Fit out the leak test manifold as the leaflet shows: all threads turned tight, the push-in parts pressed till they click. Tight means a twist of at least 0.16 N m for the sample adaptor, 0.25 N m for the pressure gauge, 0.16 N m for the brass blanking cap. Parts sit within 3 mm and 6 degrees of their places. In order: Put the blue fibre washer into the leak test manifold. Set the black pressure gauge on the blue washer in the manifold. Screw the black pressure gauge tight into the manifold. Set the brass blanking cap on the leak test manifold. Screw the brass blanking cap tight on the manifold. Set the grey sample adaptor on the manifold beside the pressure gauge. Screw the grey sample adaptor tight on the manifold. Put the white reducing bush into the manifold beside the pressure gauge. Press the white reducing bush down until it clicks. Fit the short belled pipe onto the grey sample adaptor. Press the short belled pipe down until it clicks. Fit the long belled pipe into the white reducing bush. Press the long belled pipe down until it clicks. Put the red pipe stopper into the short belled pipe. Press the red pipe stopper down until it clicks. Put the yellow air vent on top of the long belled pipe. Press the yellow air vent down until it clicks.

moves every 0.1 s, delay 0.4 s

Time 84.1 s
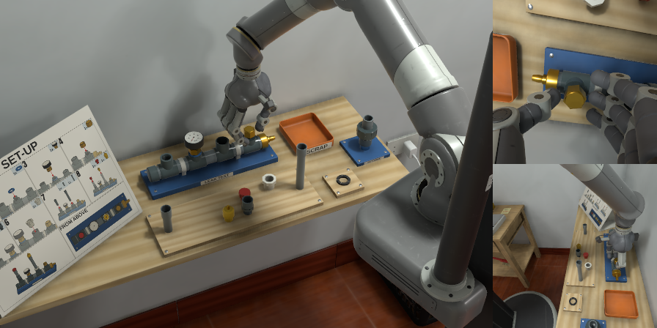C543 R497824635500600500431500428037t500469675i530529678m500529678r470529678e555690587

hold
Rt500502500i500497500m500497500r500497500
Rt500511500i500489500m500489500r500489500
Ri500489500m500489500r500489500
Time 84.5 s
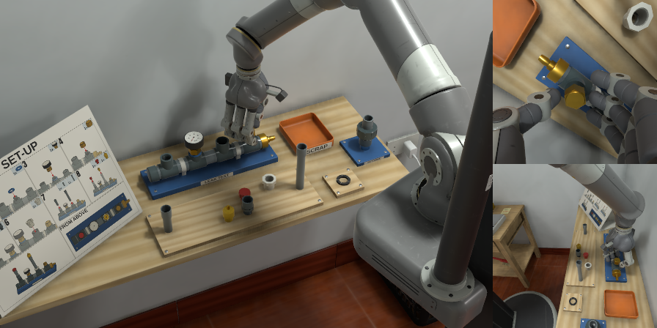C543 R497824635500600500451500413037t500469675i530529678m500529678r470529678e556691588

Rt500501500i500499500m500499500r500499500
Rt500506497i500499499m500497498r500499499
Rt500516493i500495497m500491496r500495497
R500500500500501500500t500523490i500490496m500487496r500489496
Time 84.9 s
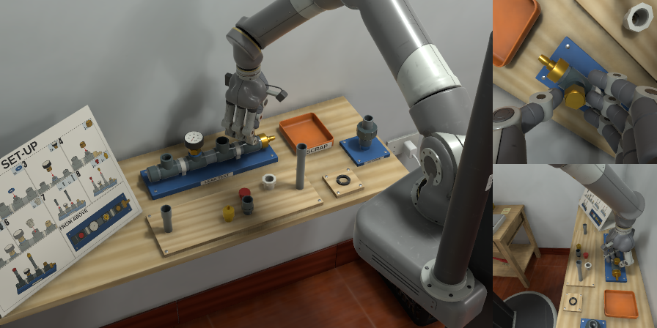C543 R497824635500600500451500413025t500475676i530521678m500523678r470520678e556691588

R500499499500506500500m500487496
R499499498500514500500t500521491i500493498m500483495r500493498
R499499498500525500500i500495499m500481494r500496499
R499499498500536500500t500521491r500497499
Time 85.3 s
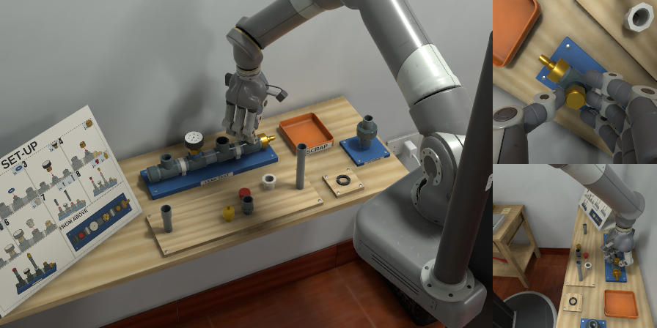C543 R498824636500600500449500414023t500479674i530514675m500525678r470513675e556691588

R498499498500546500500i500498500m500480494
R498499498500552500500r500498500
R498499498501555500500i500499500m500479494
R497499499501556499500
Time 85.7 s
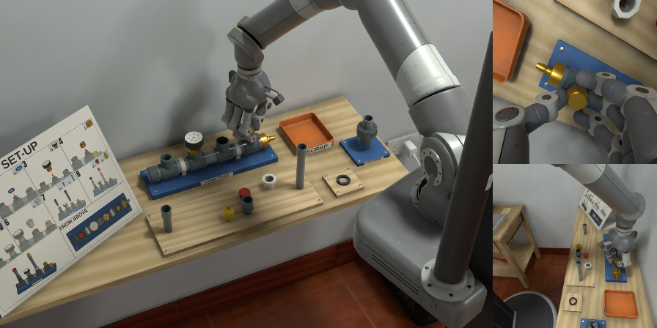C543 R498824636500600499423499437022t500479674i530509673m500525678r470509674e554690587

R497499500500556499500
R497499500500557500500
R497499501500558500500
R498499501500558500500
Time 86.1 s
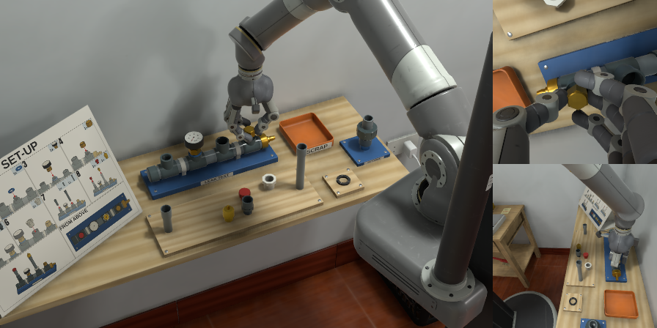C543 R498824635500600500401500513022t500480674i530508673m500525678r470507673e548688582

R498499502500558499500
R498499502500558499500
R499499502501558500500
R500499503501558500500
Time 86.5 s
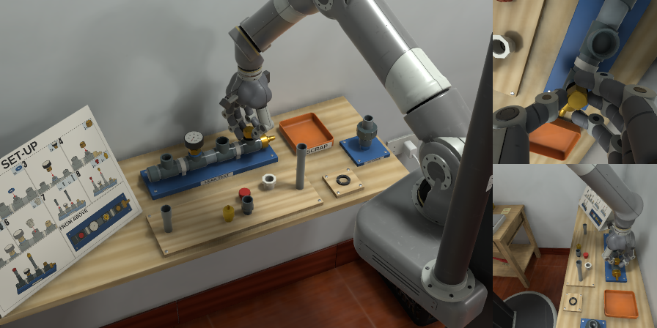C543 R498824635499600500446500584022t500479674i530508673m500525678r470507673e541688577

R500499503500558500500
R501499503500558500500
R501499503500558500500t500521491i500499500m500478493r500499500
R502499502500559500500
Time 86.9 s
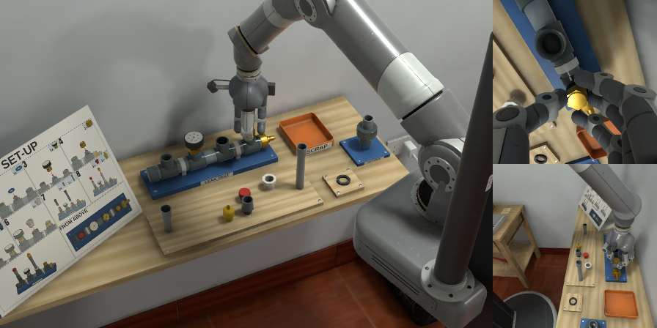C543 R497824635500600500540500591022t500479674i530508673m500525678r470507673e532689570

R503499502500559500500
R503499501500558500500
R503499501500558500500
R503499500500558500500t500520492m500479493r500501500
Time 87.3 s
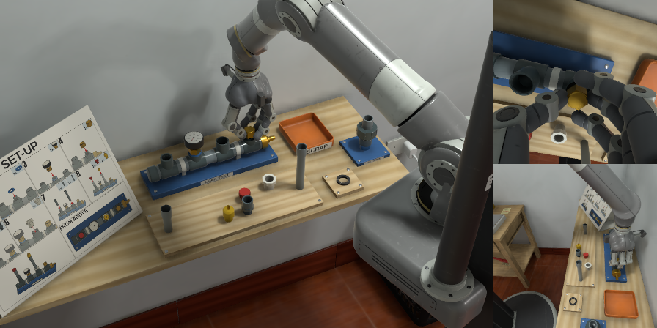C543 R496824635500600500593500537022t500479674i530507673m500525678r470506673e524692564

R503500500500550500500
R503499499500540500500
R503499499500525500500t500520492i500501500
R502500499500510500500t500519492m500480493
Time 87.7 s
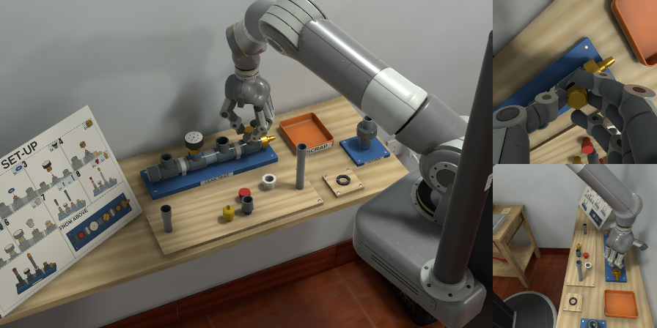C543 R497824636500600500583500444022t500479675i530507673m500525678r470506673e517697558

Ri500501501r500501501
Rt500519493i500501501
R500500500
hold
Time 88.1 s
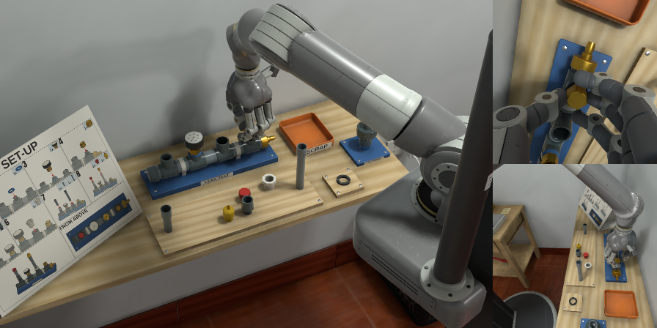C543 R497825636500600500563500422022t500479675i530507673m500525678r470507673e514701555

hold
hold
hold
R500500500
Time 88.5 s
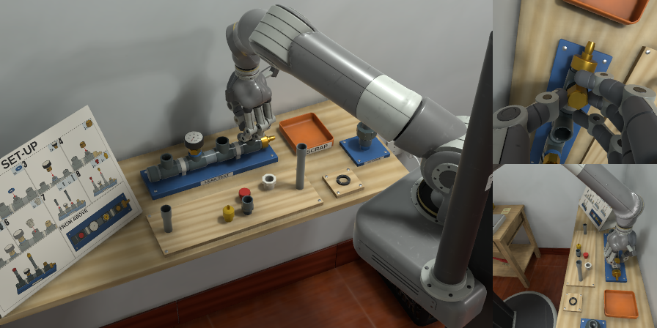C543 R497824636501600500563499422022t500480675i530508674m500526679r470508674e514701555

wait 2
Rt500516493m500478493
R501500499t500510496m500486496
R502500498t500502500m500498500
R503500497500499500500t500499500i500501500m500501500r500501500
R502500497500496500500t500498500i500503500m500503500r500503500
R502500498500490500500t500498499i500505500m500504500r500505500
R501500499500479500500t500496499i500510501m500506500r500510501
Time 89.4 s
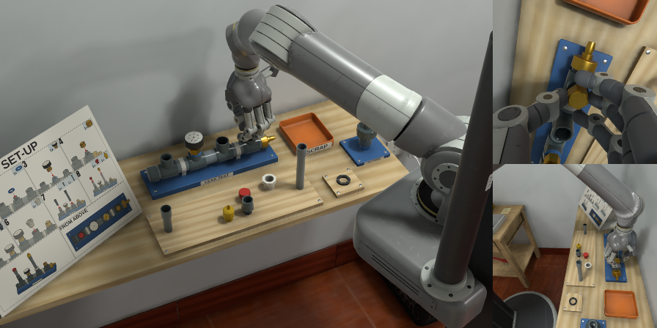C543 R497824636500600500563499422023t500479676i530508674m500526679r470508674e514701555

R500500500500466500500t500493499i500514502r500515502
R500500500500455501500t500493499i500513503m500501499r500514503
R501499500500449501500t500496500i500510502m500497499r500510502
R501499501500448500500i500506502
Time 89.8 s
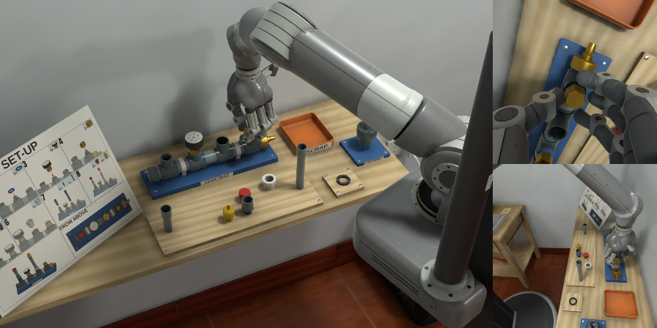C543 R497825635501600500580499440034t500473676i530516675m500531679r470515675e515699556

R500500500500447500500t500501501r500503501
R499500500500447500500
R500499500500447500500
R500499500500447500500
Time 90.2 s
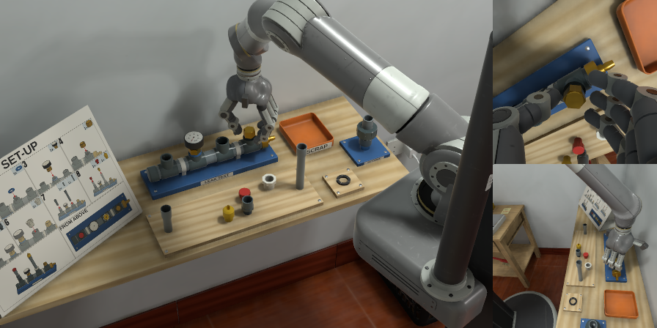C543 R497824635500600500600500503038t500468675i530527677m500530678r470527677e521694562

R500500500500448500500
R500500500500448500500
R500500500499447500500
R501500500499447500500
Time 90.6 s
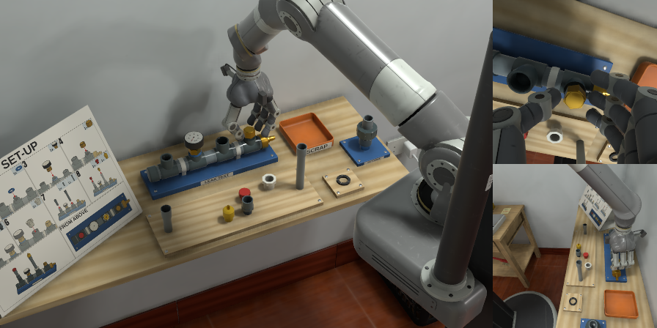C543 R497824635500600500566500575037t500469676i530528678m500529678r470528678e528690567

R501500500500448500500
R500500500500447500500
R500500500500447500500
R500500500500448500500
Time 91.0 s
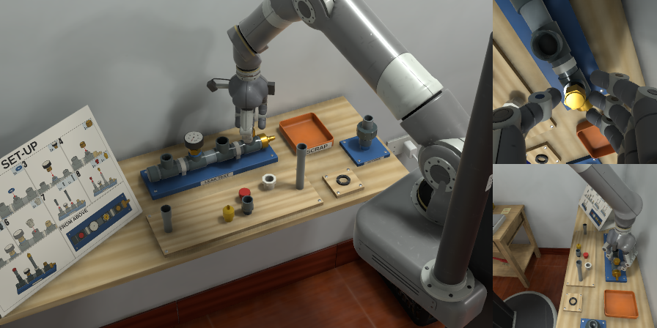C543 R497824635500600500491500600036t500469676i530528678m500529678r470528678e536689573

R500499500499448500500
R500499500499447500500
R500500500500447500500
R500501500500447500500
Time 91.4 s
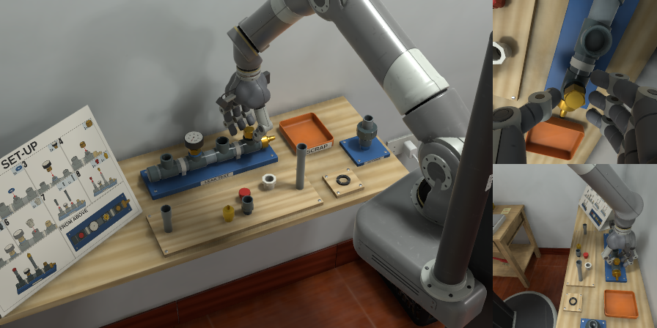C543 R497825635500600501421500562036t500469676i530528678m500529678r470528678e543688578

R500500499500447500500
R500500500500447500500
R500500500500451500500
R500500500500459500500
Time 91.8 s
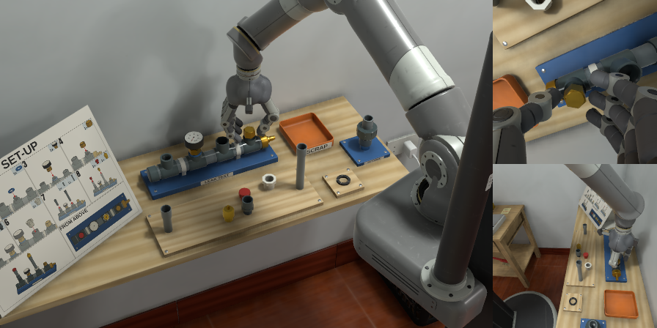C543 R497824635500600500401500485036t500469676i530528678m500529678r470528678e549689584

R500500500500471500500
R500500500500486500500
hold
hold
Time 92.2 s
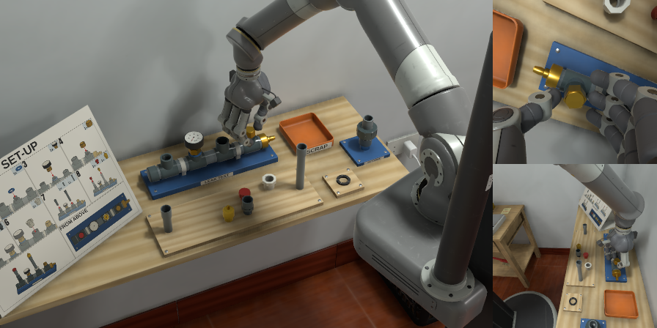C543 R497824635500600500442500419036t500469676i530528678m500529678r470528678e555691587

Rt500503500i500498500m500498500r500498500
Rt500511500i500489500m500489500r500489500
Rt500511500i500489500m500488500r500489500
Rt500506498i500497499m500497499r500497499
Rt500513494i500496498m500494497r500497498
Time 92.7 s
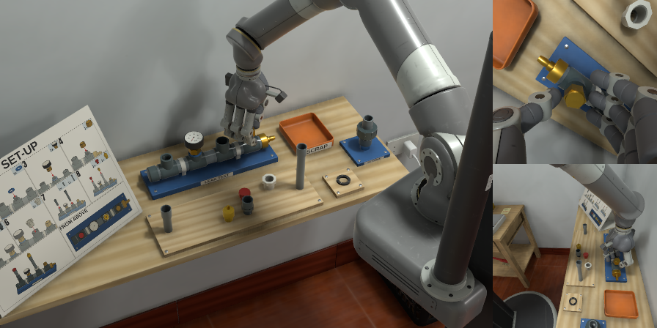C543 R497824635500600500448500415036t500469676i530528678m500529678r470528678e556691588

Rt500522489i500493496m500489495r500493496
Rt500524489i500491496m500486495r500491496
R500499498500506500500t500524490i500492497m500483495r500491497
R499499497500513500500t500522491r500495499
